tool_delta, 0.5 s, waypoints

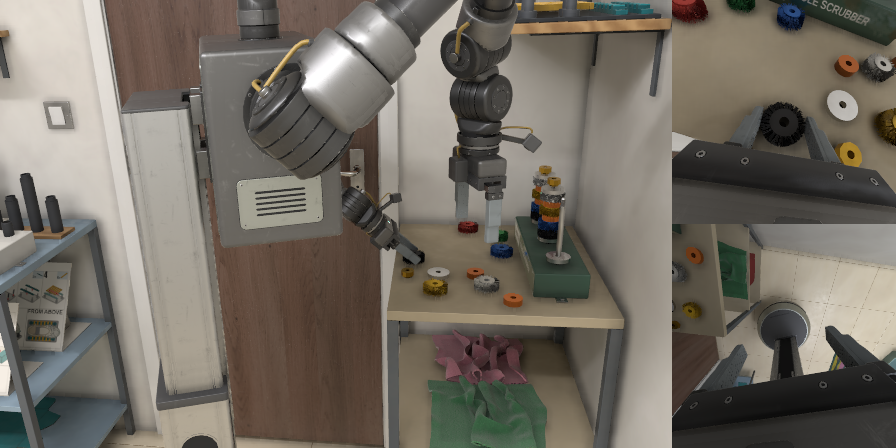R 218 372 975, 0 100 0, 20 0 -98, 110. L 175 650 1492, 74 67 -1, -2 0 -100, 57. Base. Camera 670, -1 35 94, 100 4 0

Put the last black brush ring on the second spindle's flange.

R500500499 L519503488499500501489 B500500500
